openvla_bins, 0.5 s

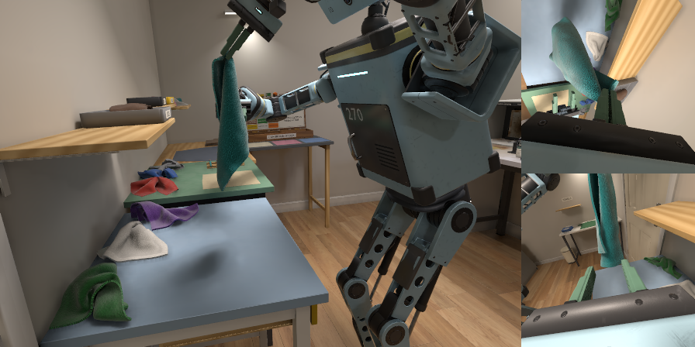R -77 -162 881, 10 47 -88, -99 4 -9, 47. L -73 -271 673, -63 68 36, -77 -51 -39, 2. Base. Camera 1162, -5 -97 -25

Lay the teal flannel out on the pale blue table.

135 122 100 145 113 122 87 128 128 128 128 128 128 0 128 128 128
